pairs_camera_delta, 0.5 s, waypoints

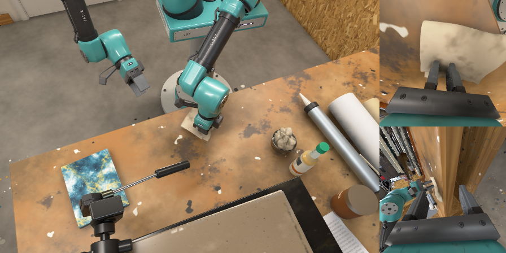R -172 -134 926, 53 84 9, -34 11 93, 66. L 54 2 900, -6 48 87, 52 -73 44, 19. Camera 804, 6 -48 -88

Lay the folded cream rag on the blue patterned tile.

R: position x=+55 y=+1 z=+29 rotation rx=-3.5 ry=+4.0 rz=+2.2 | L: position x=-28 y=-23 z=+14 rotation rx=+2.2 ry=-15.8 rz=-28.5
